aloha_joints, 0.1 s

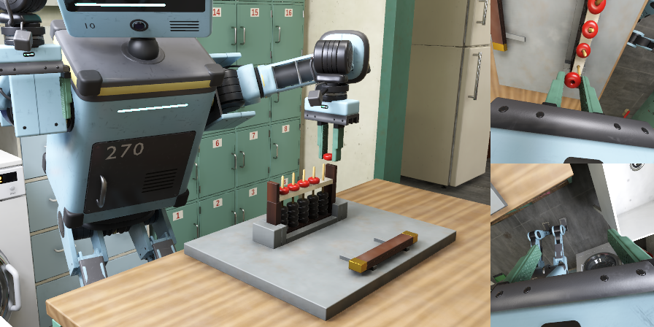R joints 31 128 31 127 138 -89 47, 314 -297 300, 0 0 -100, 0 -100 0, 110. L joints 145 58 -101 114 -74 94 -23, 455 282 181, 1 0 -100, -98 -20 -1, 25. Torso joints 374. Base. Camera 1325 -510 476, -81 53 -26, 55 84 1
[2.533, 1.005, -1.771, 1.984, -1.292, 1.636, -0.404, 0.23, 0.545, 2.226, 0.542, 2.215, 2.417, -1.553, 0.815, 1.00, 0.374, 0.000, 0.000, 0.000]

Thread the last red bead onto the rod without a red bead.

[2.529, 1.006, -1.766, 2.018, -1.285, 1.633, -0.371, 0.20, 0.545, 2.226, 0.542, 2.215, 2.417, -1.553, 0.815, 1.00, 0.374, 0.000, 0.000, 0.000]
